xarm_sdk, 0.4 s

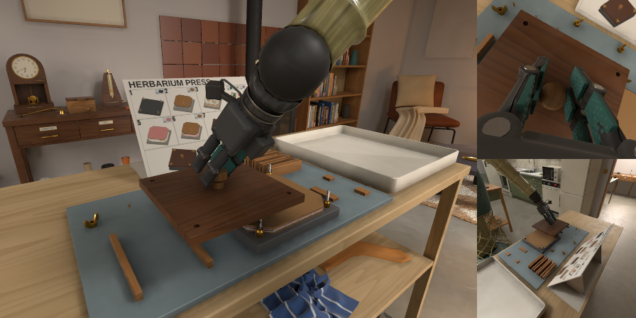R 880 56 959, 65 -3 -76, -3 -100 1, 33. Base. Camera 555 380 1140, 60 -72 -34, -77 -64 1
arm.set_servo_cartesian([880.3, 56.0, 959.1, 179.5, -40.3, -1.7])
arm.set_gripper_position(247)
base.move(0.0, 0.0, 0.0)

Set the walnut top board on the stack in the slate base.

arm.set_servo_cartesian([859.9, -30.9, 957.8, 179.4, -40.1, -1.8])
arm.set_gripper_position(3)
base.move(-0.1, 0.0, 0.0)
